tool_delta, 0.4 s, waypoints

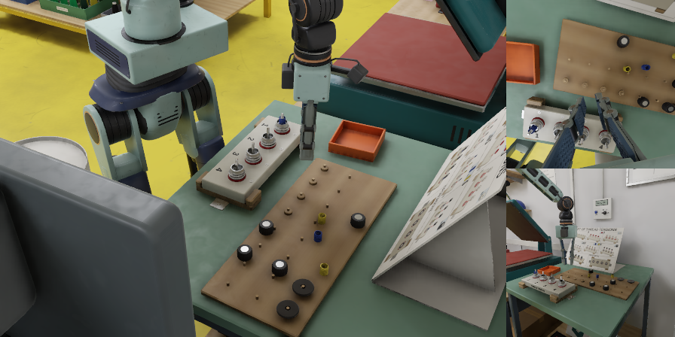R 93 659 934, -1 100 1, -5 0 -100, 22. Base. Camera 771, -1 61 79, 100 1 0

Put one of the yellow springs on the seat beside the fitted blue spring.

R524585512499501500500 B501500500
